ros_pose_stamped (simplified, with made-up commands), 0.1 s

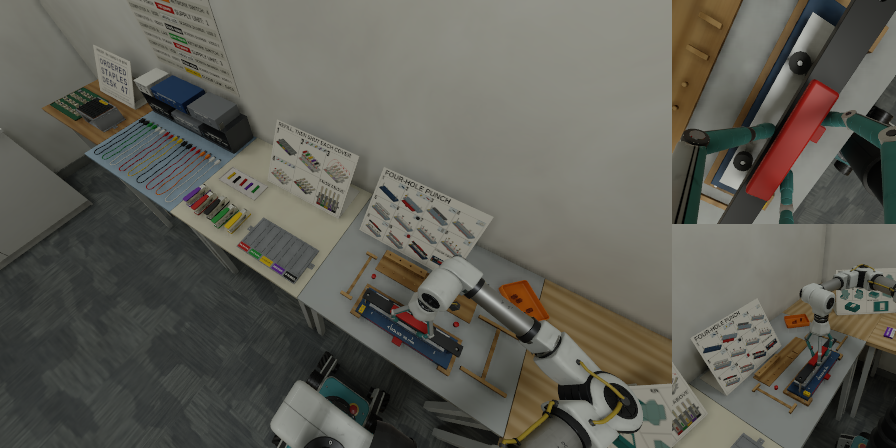R 405 -59 111, 0 0 -100, -100 1 0, 61, tips 0 -17 200, 39 26 202, -39 26 201. Base. Camera 93 30 1042, 45 29 -85, 54 -84 0
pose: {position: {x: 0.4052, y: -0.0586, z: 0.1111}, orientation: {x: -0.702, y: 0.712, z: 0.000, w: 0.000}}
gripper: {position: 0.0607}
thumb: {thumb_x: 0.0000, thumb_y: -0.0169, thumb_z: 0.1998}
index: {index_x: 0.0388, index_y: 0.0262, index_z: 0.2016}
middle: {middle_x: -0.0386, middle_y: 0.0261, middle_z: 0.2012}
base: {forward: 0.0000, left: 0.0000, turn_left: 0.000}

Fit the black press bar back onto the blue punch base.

pose: {position: {x: 0.4057, y: -0.0587, z: 0.1031}, orientation: {x: -0.702, y: 0.712, z: -0.001, w: 0.001}}
gripper: {position: 0.0456}
thumb: {thumb_x: 0.0000, thumb_y: -0.0047, thumb_z: 0.1959}
index: {index_x: 0.0394, index_y: 0.0158, index_z: 0.1997}
middle: {middle_x: -0.0395, middle_y: 0.0161, middle_z: 0.1999}
base: {forward: -0.0001, left: 0.0001, turn_left: 0.000}
